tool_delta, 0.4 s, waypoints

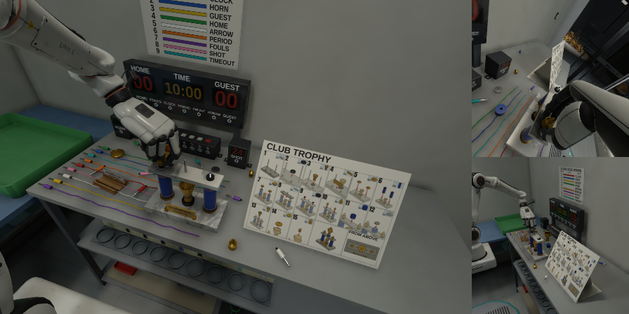R -191 432 518, 0 100 0, 96 0 -27, 20, tips 21 42 177, 34 83 178, 9 85 178, -15 61 79, -31 60 72. Base. Camera 634, 5 62 78, 100 -8 0

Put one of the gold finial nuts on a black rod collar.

R499500501500500431516t500494499i500512500m500509500r500499505l500498504 B500500500
